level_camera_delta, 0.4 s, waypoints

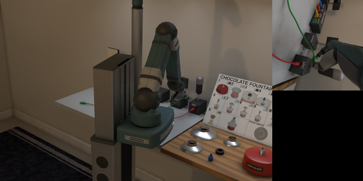R 313 834 2010, 71 65 28, -34 -4 94, 7, tips 16 30 124, 16 59 125, 7 45 63. Base. Camera 946, 0 37 93, 100 -1 0

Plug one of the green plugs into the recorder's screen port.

R499500500499501500493t502520494i503483493m500500500 B552505613
